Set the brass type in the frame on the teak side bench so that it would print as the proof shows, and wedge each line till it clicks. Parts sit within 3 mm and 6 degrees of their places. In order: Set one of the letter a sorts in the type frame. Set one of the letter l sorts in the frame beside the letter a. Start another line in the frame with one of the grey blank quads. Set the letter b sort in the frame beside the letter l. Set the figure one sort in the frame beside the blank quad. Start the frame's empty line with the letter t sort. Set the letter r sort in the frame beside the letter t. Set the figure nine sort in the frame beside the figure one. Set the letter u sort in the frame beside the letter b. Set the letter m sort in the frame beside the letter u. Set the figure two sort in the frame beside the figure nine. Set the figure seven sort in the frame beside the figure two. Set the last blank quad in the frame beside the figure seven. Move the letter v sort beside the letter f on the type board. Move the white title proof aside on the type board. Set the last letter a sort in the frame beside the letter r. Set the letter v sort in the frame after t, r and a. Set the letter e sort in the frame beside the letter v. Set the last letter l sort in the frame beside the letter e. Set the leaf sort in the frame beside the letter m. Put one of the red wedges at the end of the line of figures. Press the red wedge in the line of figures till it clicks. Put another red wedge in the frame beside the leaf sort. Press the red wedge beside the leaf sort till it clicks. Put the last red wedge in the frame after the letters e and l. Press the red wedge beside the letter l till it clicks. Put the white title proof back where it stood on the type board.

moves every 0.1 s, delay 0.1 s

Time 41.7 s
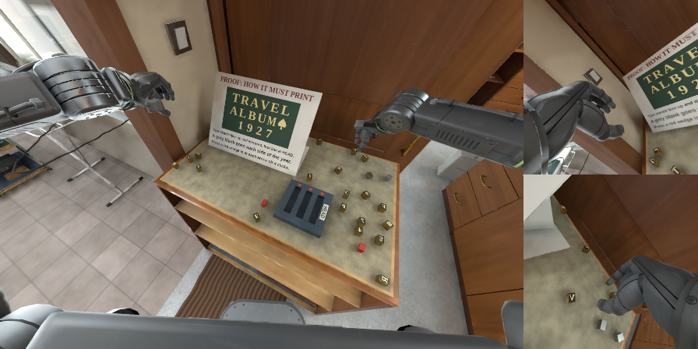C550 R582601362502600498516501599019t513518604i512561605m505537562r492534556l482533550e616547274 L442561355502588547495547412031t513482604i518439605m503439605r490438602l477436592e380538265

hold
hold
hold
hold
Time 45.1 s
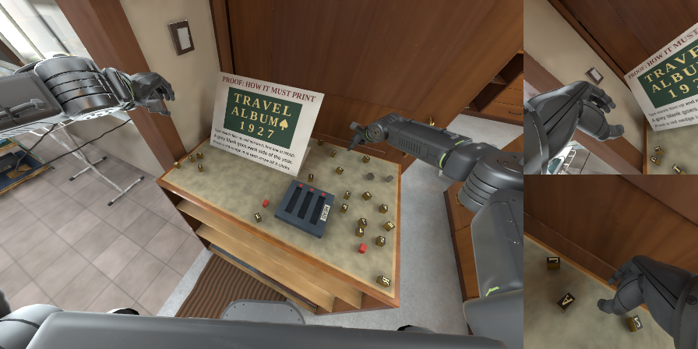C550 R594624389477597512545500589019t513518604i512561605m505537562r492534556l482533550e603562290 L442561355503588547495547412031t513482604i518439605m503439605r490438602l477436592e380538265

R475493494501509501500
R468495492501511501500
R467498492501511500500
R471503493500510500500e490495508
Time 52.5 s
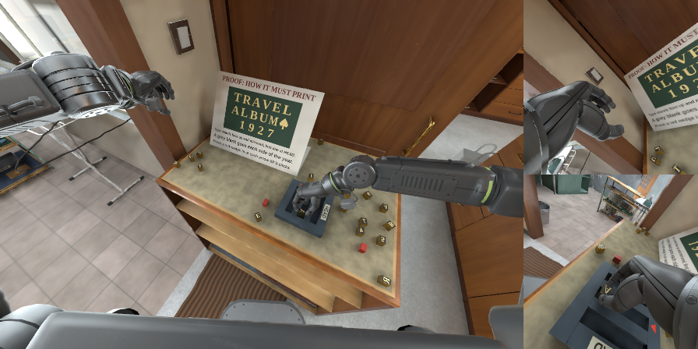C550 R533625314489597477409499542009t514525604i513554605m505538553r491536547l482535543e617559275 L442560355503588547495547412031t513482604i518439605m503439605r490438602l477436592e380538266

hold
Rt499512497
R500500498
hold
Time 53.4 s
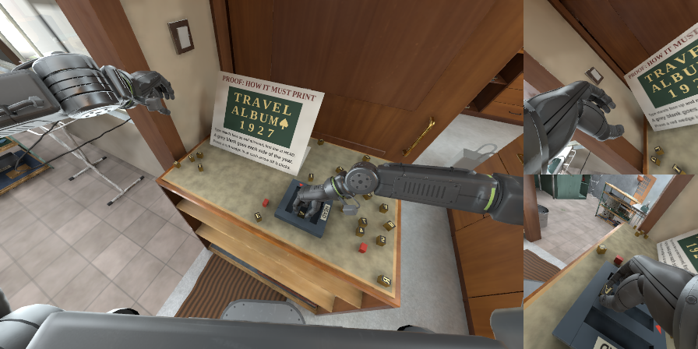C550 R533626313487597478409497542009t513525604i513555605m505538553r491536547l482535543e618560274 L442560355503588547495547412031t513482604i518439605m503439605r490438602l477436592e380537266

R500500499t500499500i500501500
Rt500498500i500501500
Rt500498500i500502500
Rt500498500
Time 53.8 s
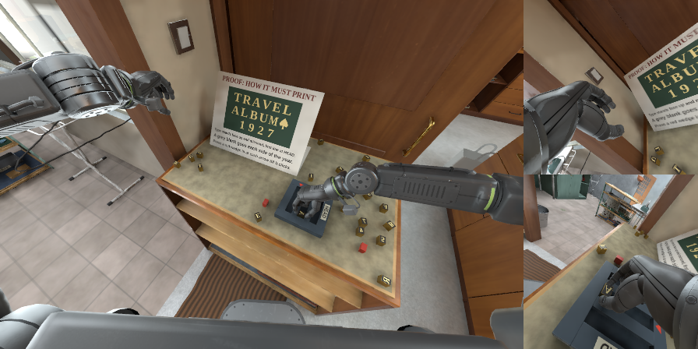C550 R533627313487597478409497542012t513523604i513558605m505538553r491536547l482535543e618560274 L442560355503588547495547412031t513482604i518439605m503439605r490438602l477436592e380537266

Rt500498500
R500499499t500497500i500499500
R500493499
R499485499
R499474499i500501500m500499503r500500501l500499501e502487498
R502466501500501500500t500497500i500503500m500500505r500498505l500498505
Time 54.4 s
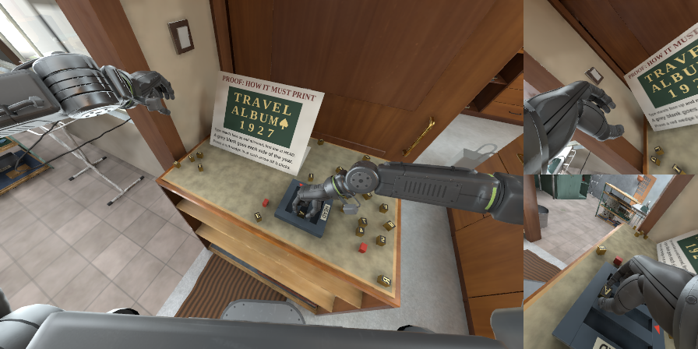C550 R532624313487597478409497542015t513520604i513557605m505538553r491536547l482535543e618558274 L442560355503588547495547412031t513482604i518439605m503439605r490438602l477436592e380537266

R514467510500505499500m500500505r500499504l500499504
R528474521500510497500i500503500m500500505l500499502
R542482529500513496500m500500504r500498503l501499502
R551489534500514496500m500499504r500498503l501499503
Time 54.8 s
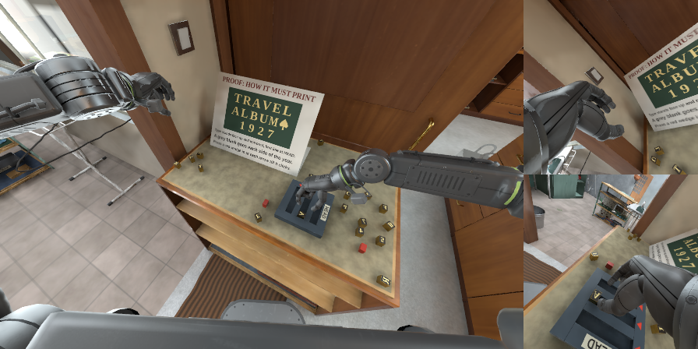C550 R537615317487597479412498548019t513518604i513561605m505537559r491535551l481533546e621555270 L442561355503588547495547412031t513482604i518439605m503439605r490438602l477436592e380538266

R556493533500514495500l501499502
R558495532500514495500r500500502l500500501e507497486
R560496530500515494500l500500501e507496486
R561497528501515494500e505496489
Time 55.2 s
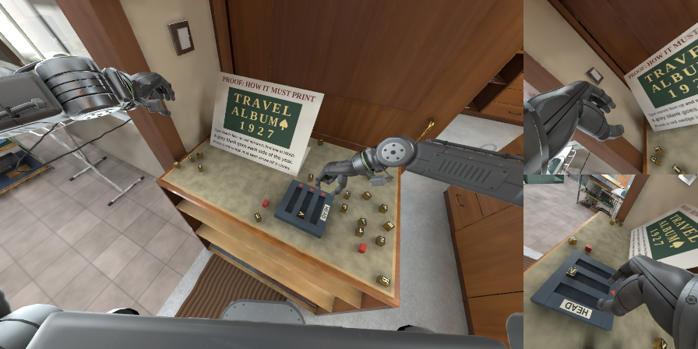C550 R555613328488597481421502561019t513517604i513561605m505536562r492533554l482532549e623554264 L442561355503588547495547412031t513482604i518439605m503439605r490438602l477436592e380538266

R562498526501515494500r500501501
R563498524501515494500
R563499522501516494500
R564499520502516494500
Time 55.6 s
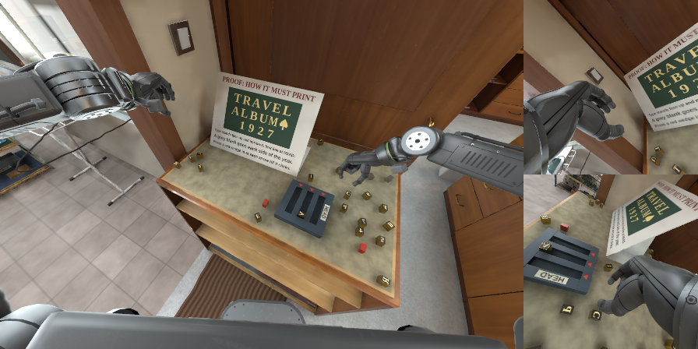C550 R575612337491598483432506573019t513517604i513561605m505536562r492534555l482532550e625554261 L442561355503588547495547412031t513482604i518439605m503439605r490438602l477436592e380538266

R565500519502517494500
R565500517503517494500
R566501516503518494500e501499496
R566502515504519494500e501498497
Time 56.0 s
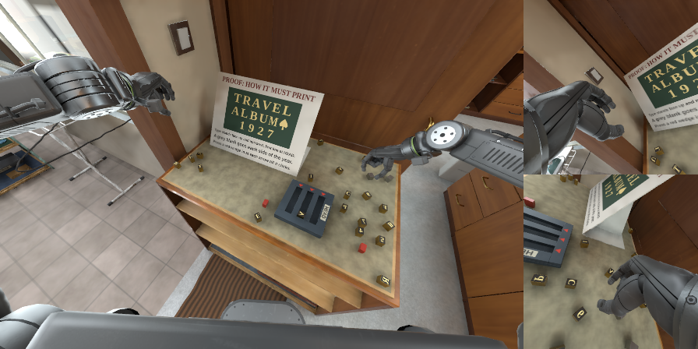C550 R596612343494599486448508585019t513517604i513561605m505536562r492534555l482532550e626555258 L442561355503588547495547412031t513482604i518439605m503439605r490438602l477436592e380538266

R565503515504520494500
R563505515505520495500
R558506514505520496500
R550507513504518496500
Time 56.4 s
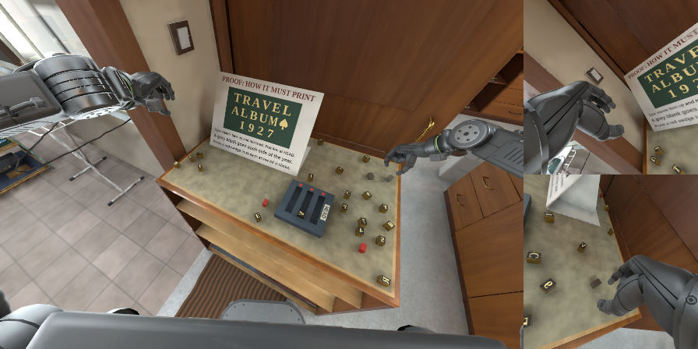C550 R617613348496600491468507594019t513517604i513561605m505536562r492534555l482532550e626554258 L442560355503588547495547412031t513482604i518439605m503439605r490438602l477436592e380538266

R534505509503513497500
hold
hold
R501500499
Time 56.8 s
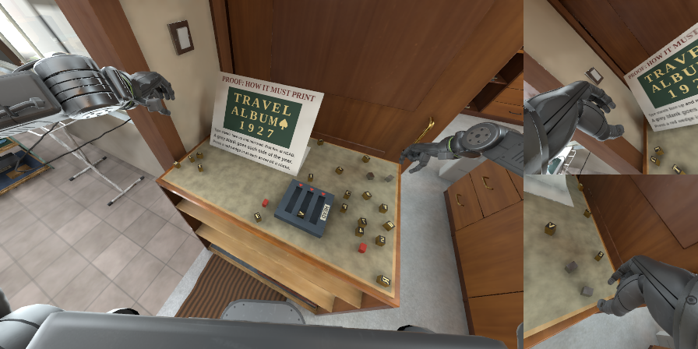C550 R627615351497600495481505598019t513517604i513561605m505536562r492534555l482532550e625555259 L442560355502588547495547412031t513482604i518439605m503439605r490438602l477436592e380538266

hold
hold
B500500504
B500500515
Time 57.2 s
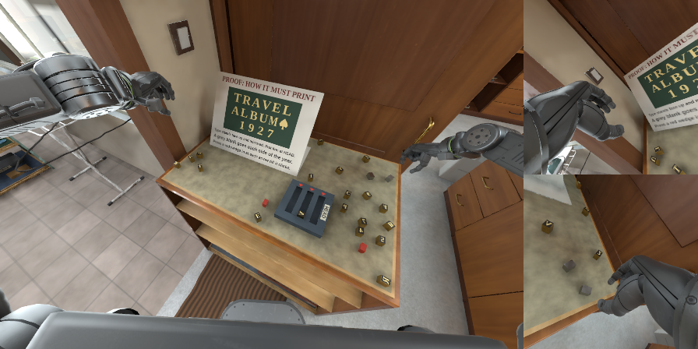C550 R628615351498600495481505598019t513517604i513561605m505536562r492534555l482532550e625555259 L442560355502588547495547412031t513482604i518439605m503439605r490438602l477436592e380538265

B500499531
B500499547
B499499559
B499499567
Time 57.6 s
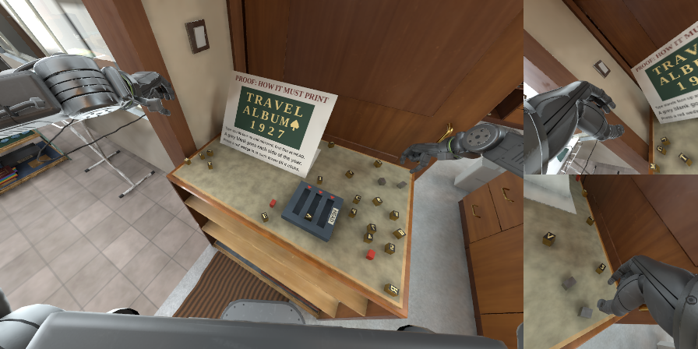C550 R628615351498600495481504598019t513517604i513561605m505536562r492534555l482532550e624555261 L442560355502588547495547412031t513482604i518439605m503439605r490438602l477436592e379538263

R499498499 B499499571
B500499571
B500499567
B499499558
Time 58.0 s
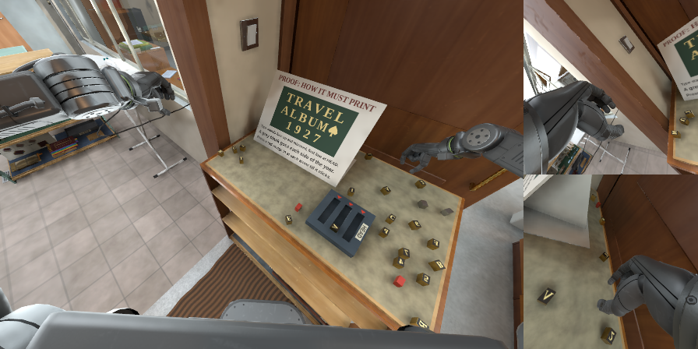C550 R628615351498600495481505598019t513517604i513561605m505536562r492534555l482532550e625555262 L442560355503588547495547412031t513482604i518439605m503439605r490438602l477436592e379538263

B499499546
B500499531
B500500514
hold
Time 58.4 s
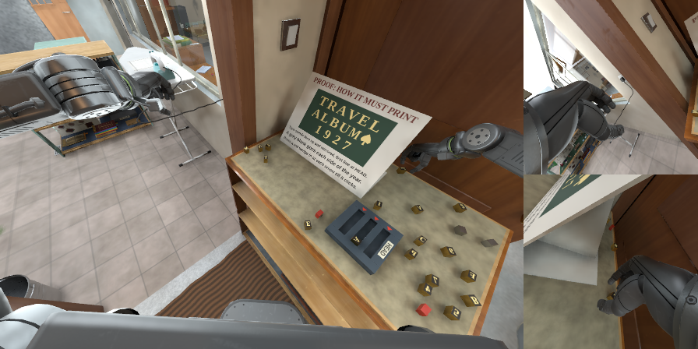C550 R628615351498600495481505598019t513517604i513561605m505536562r492534555l482532550e626555259 L442560355503588547495547412031t513482604i518439605m503439605r490438602l477436592e380538266

hold
hold
hold
hold
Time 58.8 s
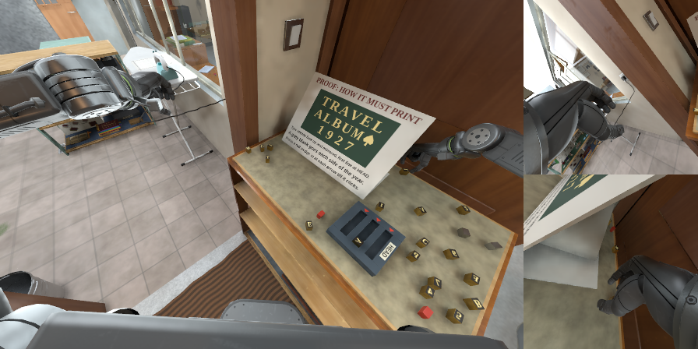C550 R628615351498600495481505598019t513517604i513561605m505536562r492534555l482532550e625555259 L442560355502588547495547412031t513482604i518439605m503439605r490438602l477436592e380538266

R505504502501504500500
R512510505502508500500
R522516507502512500500
R528518508502514500500
R529516511502515499500
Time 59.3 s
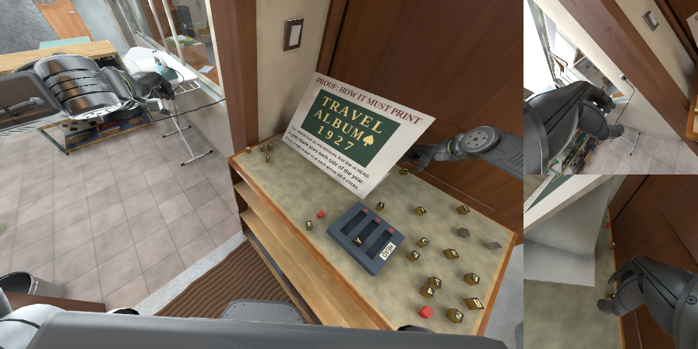C550 R632618353497600497490503599019t513517604i513561605m505536562r492534555l482532550e625557261 L442560355503588547495547412031t513482604i518439605m503439605r490438602l477436592e380538266

R526511514503516498500
R518508517503514497500
R511506516502512497500
R505504512501508498500
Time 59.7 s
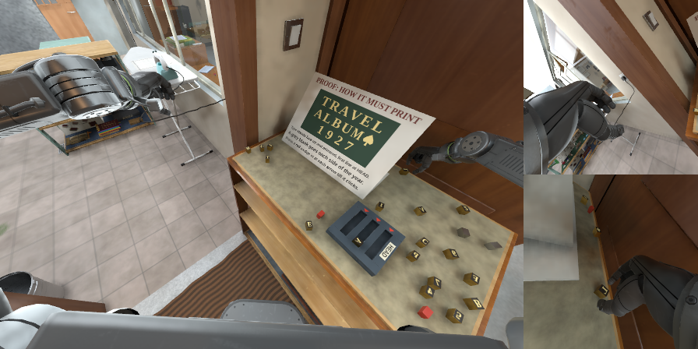C550 R640623358498600499506501600019t513517604i513561605m505536562r492534555l482532550e622559266 L442560355502588547495547412031t513482604i518439605m503439605r490438602l477436592e380538266

hold
R500499502501502499500
hold
hold
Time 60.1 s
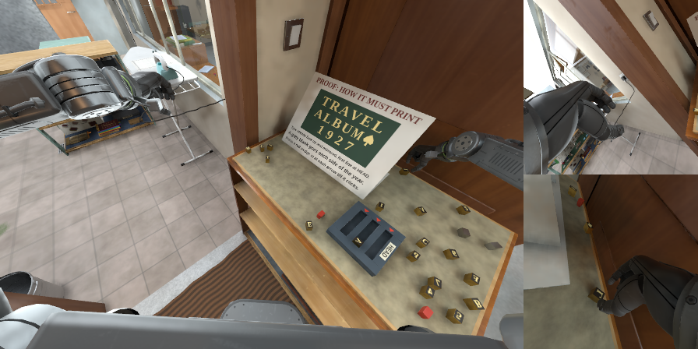C550 R641623360500600500512500599019t513517604i513561605m505536562r492534555l482532550e621559268 L442560355502588547495547412031t513482604i518439605m503439605r490438602l477436592e380538266

hold
R499508500
R499516500
R498520500
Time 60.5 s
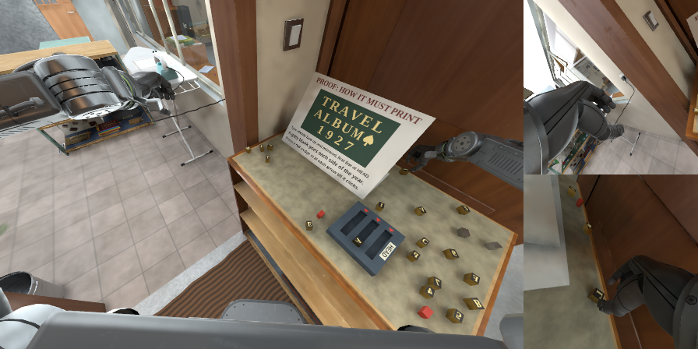C550 R641624361500600500512500599019t513517604i513561605m505536562r492534555l482532550e621560269 L442560355503588547495547412031t513482604i518439605m503439605r490438602l477436592e380538266

R498517499
R499511499
hold
hold
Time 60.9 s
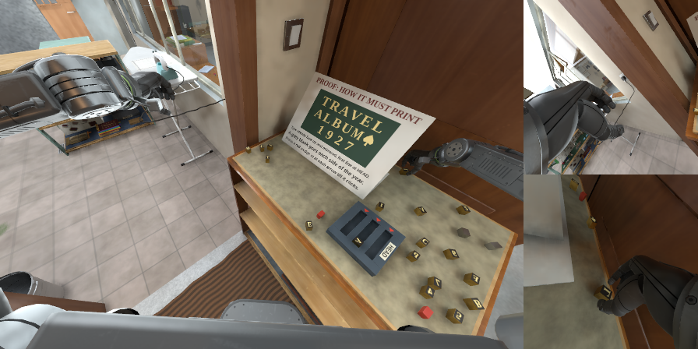C550 R641630361500600500512500599019t513517604i513561605m505536562r492534555l482532550e620562270 L442560355502588547495547412031t513482604i518439605m503439605r490438602l477436592e380538266

Rt500502500i500498500
Rt500503500
Rt500508499i500493499m500500498r500500498l500501499
Rt499500500i500499500m500501500r500500501l500501500
Rt500504499i500495499m500500499r500500499
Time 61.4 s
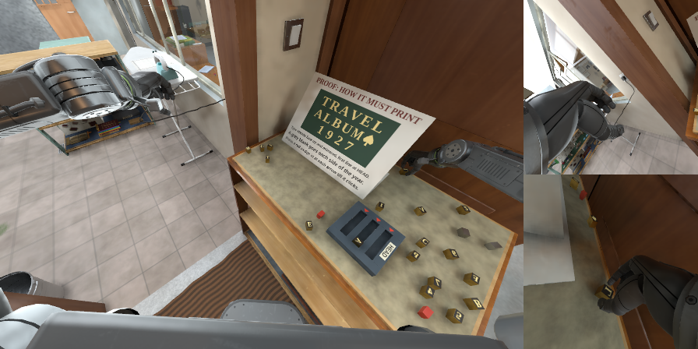C550 R641630361500600500512500599012t513522604i513557605m505536561r492534555l482533549e620562270 L442560355502588547495547412031t513482604i518439605m503439605r490438602l477436592e380538266

Rt500499501i500500501m500500501r500500501
Rt500502501i500497501
Ri500498501
Rt500504500i500495500
Rt500505500i500494500
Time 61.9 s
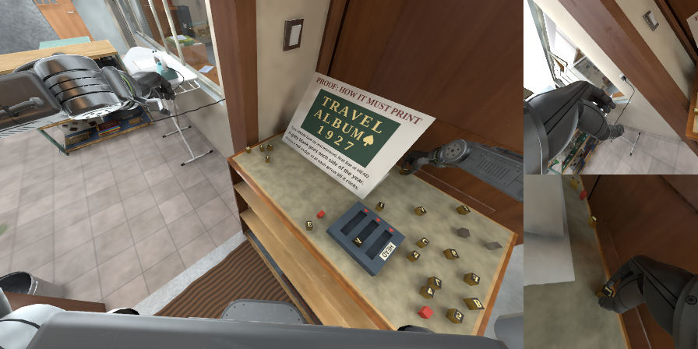C550 R641630361500600500512500599010t513523605i513555606m505536562r492534555l482533550e620562270 L442560355502588547495547412031t513482604i518439605m503439605r490438602l477436592e380538266

Rt500505500i501494500
Rt499500500i501494500
Rt500504498i501495498
Rt501510497i501490496m500500498r500500498l501500499
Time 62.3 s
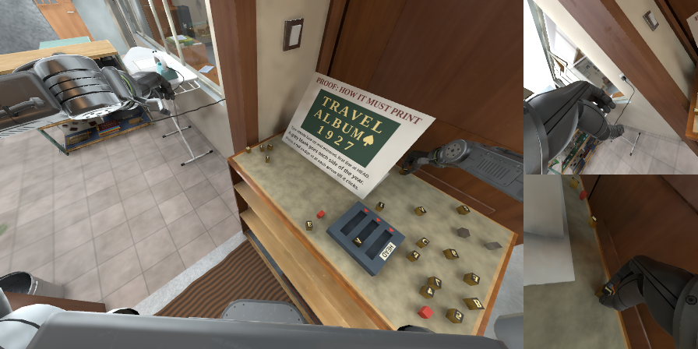C550 R641630361500600500512500599006t513525605i513550606m505536562r492534555l482533550e620562270 L442560355503588547495547412031t513482604i518439605m503439605r490438602l477436592e380538266

Rt502517495i502486494m500500497l501500498
Rr500500497
R499497499t502516495m500500497l500500498
R499493499m500500497r500500498l500500498
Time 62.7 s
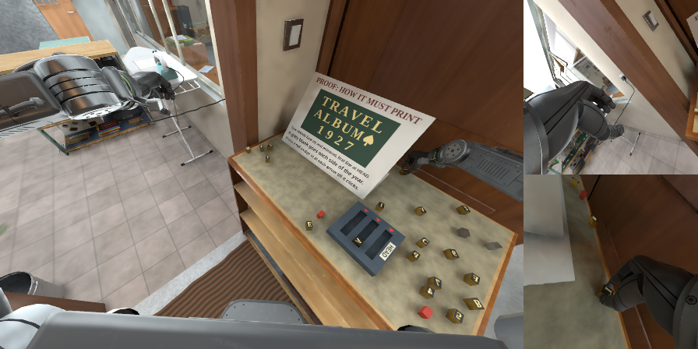C550 R641630361500600500512500599004t513526604i513549605m506536559r492534553l482533548e620562270 L442560355502588547495547412031t513482604i518439605m503439605r490438602l477436592e380538266

R499486499r500500498
R500478498
R500473498500499500500m500500497r500500498l500501498e503487498
R498473496500493500500
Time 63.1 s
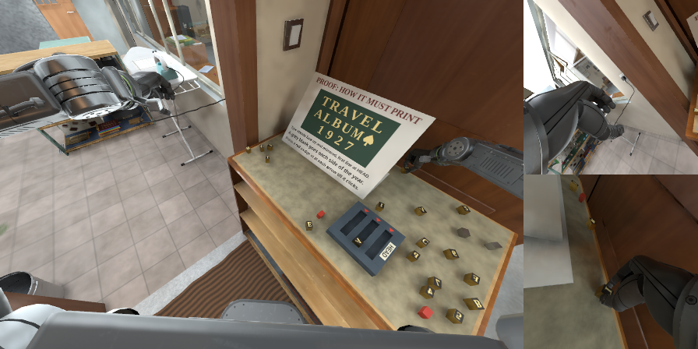C550 R641626361500600500512500599004t513526604i513549605m506536557r492534551l482533546e621560268 L442560355502588547495547412031t513482604i518439605m503439605r490438602l477436592e380538266

R495477494500486500500
R492481490499480500500m500501498r500501498l500501498
R488484488498478500500
R484485486498477500500
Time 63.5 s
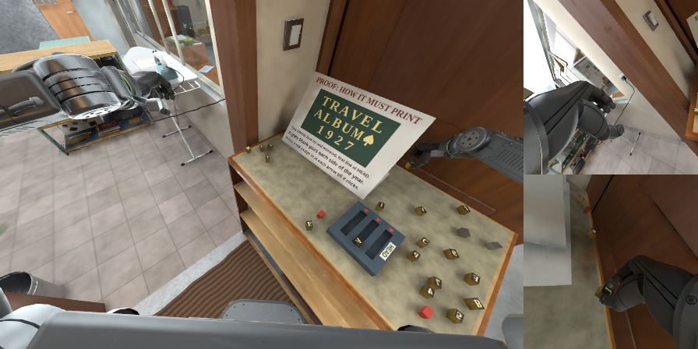C550 R640619359500600500497500600005t513526604i513549605m506537554r492534549l482535544e622558266 L442560355503588547495547412031t513482604i518439605m503439605r490438602l477436592e380538266

R481486486498477500500
R478486486498477501500r500501499
R476487487498478501500
R481490490499484501500
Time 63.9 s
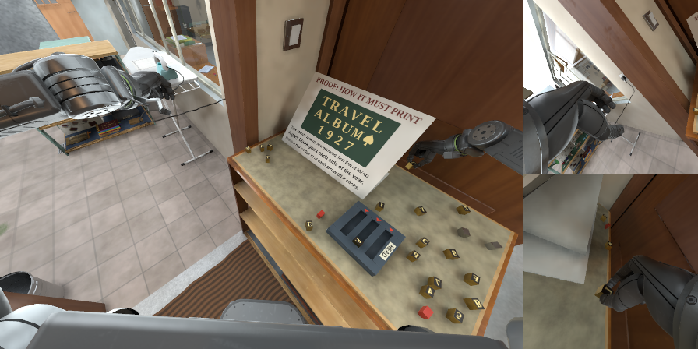C550 R634615355501600498472502596005t513526604i513549605m506538553r492535548l482535543e623557263 L442560355502588547495547412031t513482604i518439605m503439605r490438602l477436592e380538266

hold
hold
hold
hold
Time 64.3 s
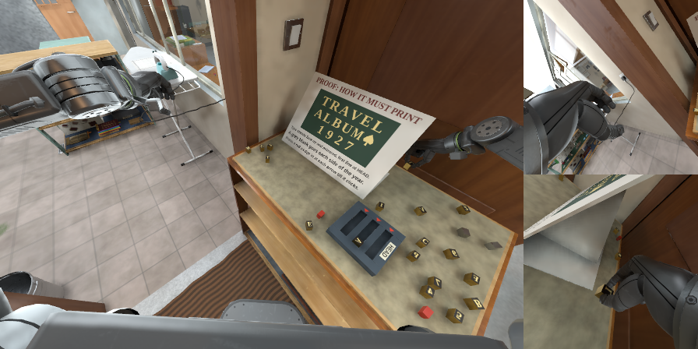C550 R630613353500600497462503592005t513526604i513549605m506538553r492535547l482535543e624557263 L442560355502588547495547412031t513482604i518439605m503439605r490438602l477436592e380538266

hold
hold
R499499499
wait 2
B497497495
B490490481
R500499498500500500500 B480480463
